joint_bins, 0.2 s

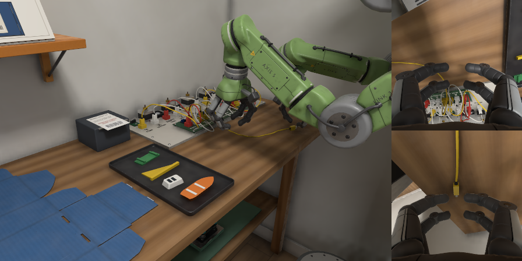R joints -26 -53 91 63 49 -148 106, 325 -129 23, -11 -26 -96, 92 -38 0, 24, tips 18 -20 131, 18 20 130, -18 20 130, -18 -20 130. L joints 2 -34 65 94 83 -165 -33, 404 180 89, 12 -11 -99, 35 93 -7, 27, tips 19 21 130, 18 -21 130, -18 -21 130, -18 21 130. Torso joints 649. Base. Camera -28 831 416, 60 -69 -41, -75 -66 1

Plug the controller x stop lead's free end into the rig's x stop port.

129 133 116 133 122 136 121 48 128 128 128 128 128 128 128 128 128 128 128 128 128 128 127 129 127 129 127 53 128 128 128 128 128 128 128 128 128 128 128 128 129 128 128 128
